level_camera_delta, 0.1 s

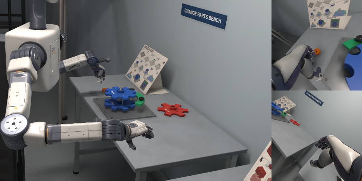R 71 673 1220, 33 86 38, 56 -50 65, 56, tips 15 11 125, 21 82 126, 4 82 125, -12 83 122, -27 85 109. L -157 768 2150, 18 98 -4, -22 0 -98, 29, tips 16 -17 110, 16 -78 110, 6 -44 74, -10 -40 66, -21 -39 60. Base. Camera 887, 3 35 94, 100 -8 0

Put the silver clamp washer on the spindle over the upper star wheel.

R500500500500500500500t500500500i500500500r500500500l500500499 L467526537503502507502t501502498i500498498m500500500r500500500l500500501 B500500500
